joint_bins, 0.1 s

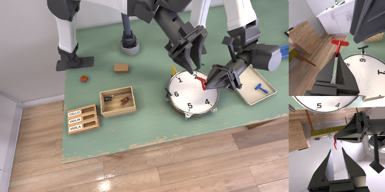R joints 70 27 71 19 124 21, 331 211 224, 77 51 -38, -52 85 8, 29. L joints -24 -8 137 14 21 94, 376 250 184, 58 -77 -29, -75 -36 -55, 9. Camera 596 39 612, -44 1 -90, 11 99 -4

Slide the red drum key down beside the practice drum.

128 128 128 128 128 128 97 129 128 131 123 125 135 0
